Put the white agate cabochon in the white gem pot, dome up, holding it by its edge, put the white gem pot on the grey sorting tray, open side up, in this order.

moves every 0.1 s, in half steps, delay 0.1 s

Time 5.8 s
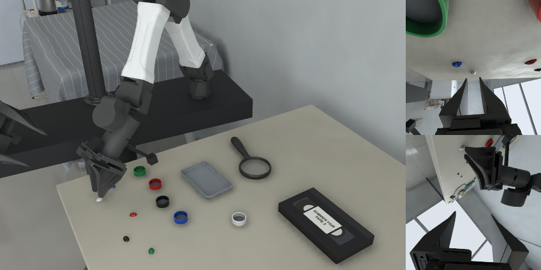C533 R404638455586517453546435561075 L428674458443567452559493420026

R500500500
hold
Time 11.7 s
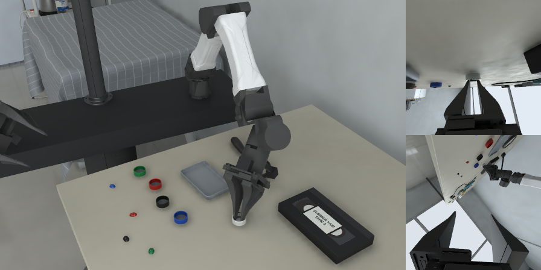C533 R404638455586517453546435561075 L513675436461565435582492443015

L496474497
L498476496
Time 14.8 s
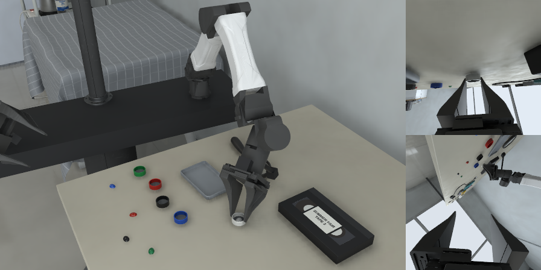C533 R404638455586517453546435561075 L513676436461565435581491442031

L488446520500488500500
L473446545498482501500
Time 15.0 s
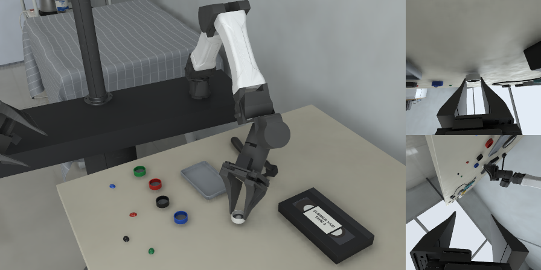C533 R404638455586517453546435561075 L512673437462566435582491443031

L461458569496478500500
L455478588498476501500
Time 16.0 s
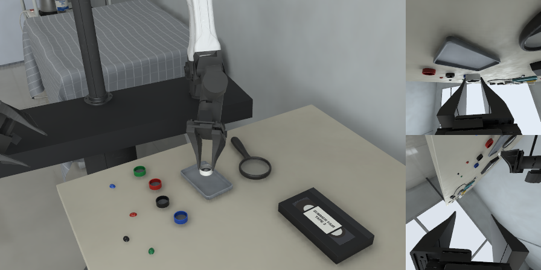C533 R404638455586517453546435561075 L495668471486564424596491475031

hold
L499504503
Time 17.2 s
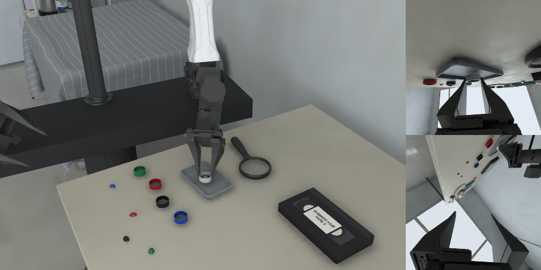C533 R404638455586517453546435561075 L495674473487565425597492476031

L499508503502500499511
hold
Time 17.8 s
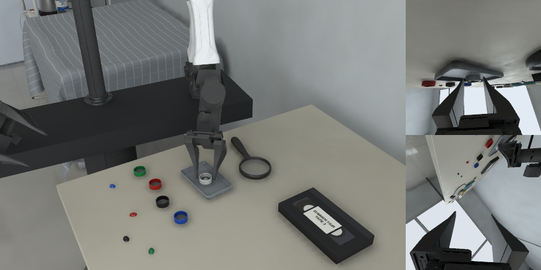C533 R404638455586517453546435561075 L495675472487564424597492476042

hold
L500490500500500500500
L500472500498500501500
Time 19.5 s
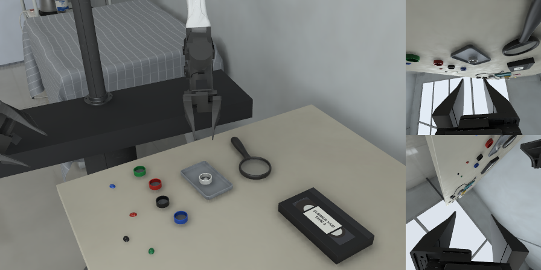C533 R404638455586517453546435561075 L494657490502557418600492497042

hold
hold
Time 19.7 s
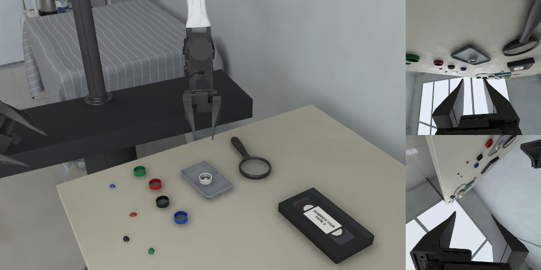C533 R404638455586517453546435561075 L494657490502557418600492497042

hold
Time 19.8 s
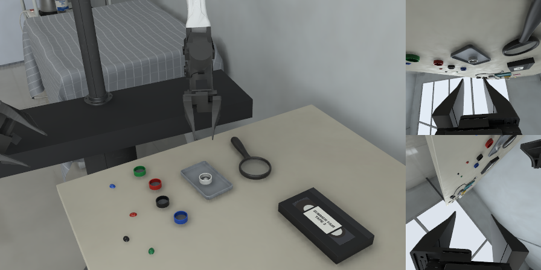C533 R404638455586517453546435561075 L494657490502557418600492497042

hold
hold
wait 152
done
